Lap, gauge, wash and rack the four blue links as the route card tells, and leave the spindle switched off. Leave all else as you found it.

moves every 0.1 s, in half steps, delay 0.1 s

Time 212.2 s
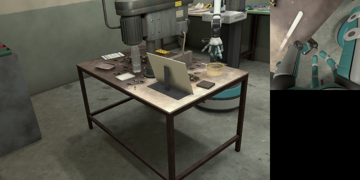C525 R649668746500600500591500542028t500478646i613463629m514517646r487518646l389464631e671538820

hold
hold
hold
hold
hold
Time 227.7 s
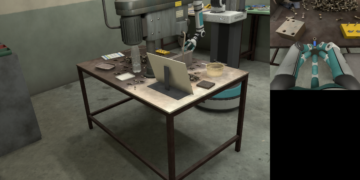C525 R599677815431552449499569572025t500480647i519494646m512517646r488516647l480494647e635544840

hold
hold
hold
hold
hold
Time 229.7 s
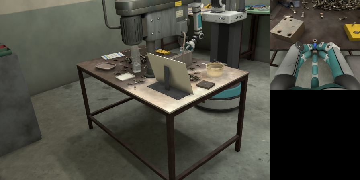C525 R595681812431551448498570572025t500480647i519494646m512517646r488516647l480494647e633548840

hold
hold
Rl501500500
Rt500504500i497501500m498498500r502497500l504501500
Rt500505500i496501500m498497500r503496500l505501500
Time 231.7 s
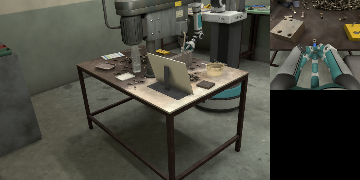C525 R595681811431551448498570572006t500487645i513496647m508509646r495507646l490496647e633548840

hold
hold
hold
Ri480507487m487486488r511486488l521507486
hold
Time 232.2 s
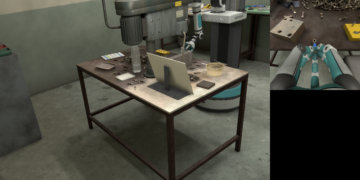C525 R595681811431551448498570572006t500487645i513496647m508509646r495507646l490496647e633548840

R501494502
R501488502
R501478502
R503466503
R504456501
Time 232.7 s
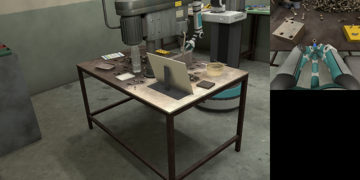C525 R595678812432551448498570572006t500487645i513496647m508509646r495507646l490496647e634545841

R503452497i480508487m486487489
R506454479503498497500
R508456455504496494500
R511460433504496494500m486486488r510486489
R513466413506494494500
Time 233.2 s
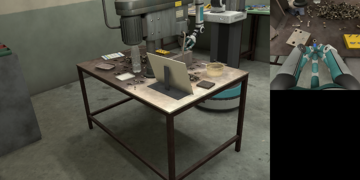C525 R596667806433554448498568573007t500488645i513496647m508510646r495508646l490496647e642532843

R512478405508494491500
R507494403507494489500
R504508406508494491500r511486489l522507485
R501518409506494492500
R492518420504494494500
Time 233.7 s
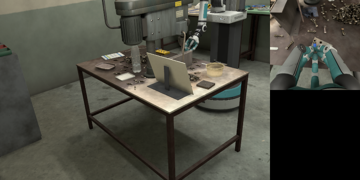C525 R599665778441563449499563578007t500488645i513496647m508510646r494508646l490496647e653528837

R482512434503496497500
R474504450501498497500
R470498462
R472496474
R482496483
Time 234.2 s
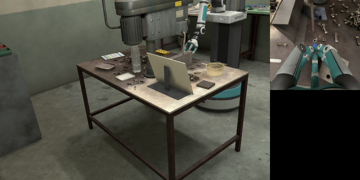C525 R593668762444566449499561579007t500488645i513496647m508510646r494508646l490497647e653535832

R491498492
hold
Rt500511494l522508485
hold
hold
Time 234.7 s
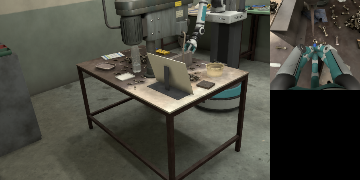C525 R591668760444565449499561579007t500488645i513497647m508510646r495508646l490497647e652536831

hold
hold
hold
hold
hold
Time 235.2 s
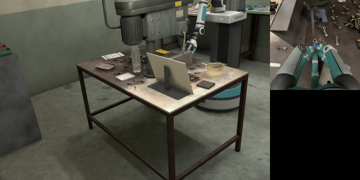C525 R591668760444565449499561579007t500488645i513497647m508510646r495508646l490497647e652536831

hold
Ri481508486m486486488r511487489l523508484
hold
hold
hold
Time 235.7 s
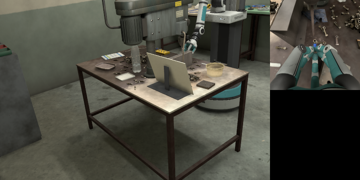C525 R591668760444565449499561579007t500488645i513497646m508510646r495508647l490497647e652536831

hold
hold
hold
hold
hold
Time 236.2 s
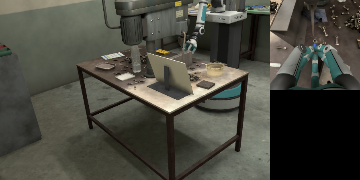C525 R591668760444565449499561579007t500488645i513497646m508510646r495508647l490497647e652536831

hold
hold
hold
R497498499498498501500
R494498494
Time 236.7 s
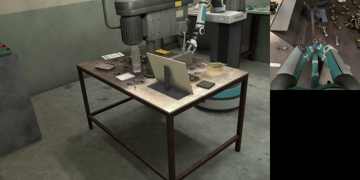C525 R591668760444565449499561579007t500488645i513497646m508510646r495508647l490497647e652536831

R490498489496498501500m485486488r511487490l523509483
R489496487495498504500
R493494492497498503500
R497490499
R498486501
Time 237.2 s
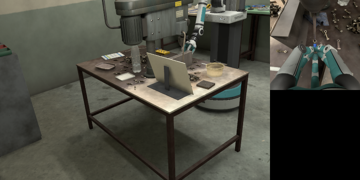C525 R589667756444563446496563577007t500489645i512497646m508511647r494509647l490498647e651538831

R499484503
R501484502
R501484502
R501488502
R501490502t499509495i482508487m485485487
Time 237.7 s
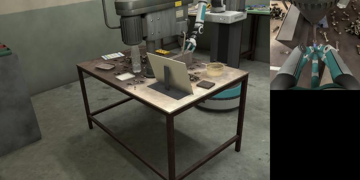C525 R589664756444563446496563577007t500489645i512497646m508511647r494509647l490498647e652535832

hold
hold
hold
hold
hold
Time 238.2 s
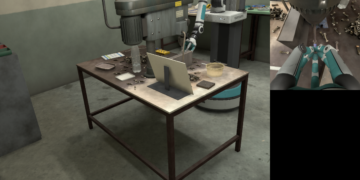C525 R589663756444563446496563577007t500489645i513498646m508511647r494509647l490498647e652535832

hold
hold
hold
R499490504
R501482504
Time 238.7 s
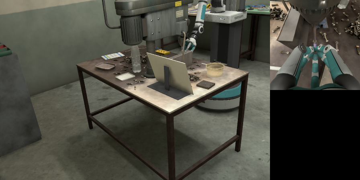C525 R589663756444563446496563577007t500489645i513498646m508511647r494509647l490498647e652535832

R501474504
R501472504
hold
R501502504t499508495i483508488m485484486r512486489l524509482
R501518504
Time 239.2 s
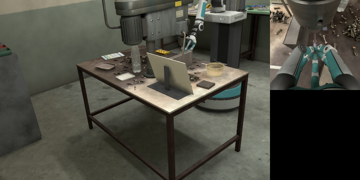C525 R589658756444563446496563577007t500489645i512497646m508511647r494509647l490498647e653531834

R501522504
R501510504
R501492504
R501476504
R501472504
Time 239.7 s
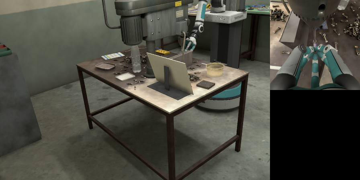C525 R589661756444563446496563577007t500489645i513497646m508511647r495509647l490498647e653533833

R501488504
R501506504
R501520504
R501520504
R501506504
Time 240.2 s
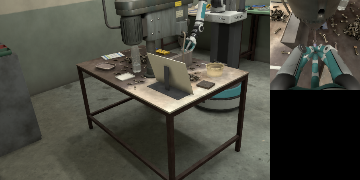C525 R589661757444563446496563577007t500489645i513497646m508511647r495509647l490498647e653533833

R501488504
R501476504
R501474504
R501490504
R501510504t499508495i484509489m484484485r512487489
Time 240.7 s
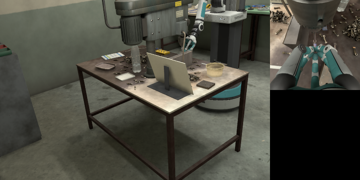C525 R589658757444563446496563577007t500489645i513497646m508511647r495509647l490498647e653531834

R501522504
R501520504
R501504504
R501484504t499508495
R501474504t499508495l524509481
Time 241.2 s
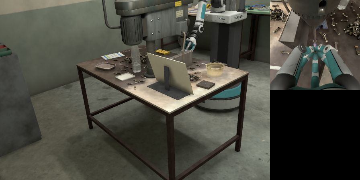C525 R589661756444563446496563577007t500488645i513497646m508511647r495509647l490498647e652533833

R501476504t499508495
R501494504t499508496
R501514504t499508496
R501522504t499508496r512486488
R501518504t499508496
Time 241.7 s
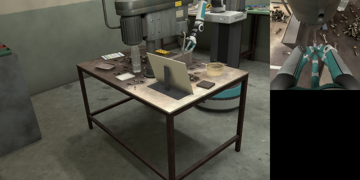C525 R589660756444563446496563577007t500488646i513497646m508511647r495509647l491498646e653532834

R501500504t499508495r512487489
R501482504t499508495
R501474504t499508495r511488490
R501480504t499508495
R501498504t499508496
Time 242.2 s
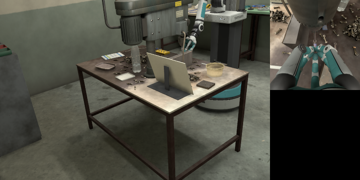C525 R589658756444563446496563577007t500488645i513497646m508511647r495509647l491498646e653531834

R501516504t499508495r512487489
R501522504t499508496
R501516504t499508495i484509489
R501496504t499508496r511488490l524510482
R501480504t499508495m483484484
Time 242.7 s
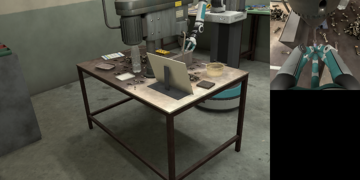C525 R589662756444563446496563578007t500488646i513497646m508511647r495509647l491497646e652534833

R501474504t499508495
R501482504t499508495r512487489
R501502504t499508495
R501520504t499507495
R501522504t499507495
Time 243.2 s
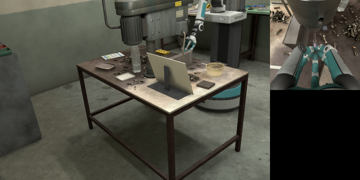C525 R589659756444563446496563577007t500488645i513497646m508511646r495509647l490498646e653531834

R501512504t499507496r511488490l524510481
R501492504t499507496m483483484
R501476504t499507496
R501476504t499507496i485509489
R501488504t499507496r512487489
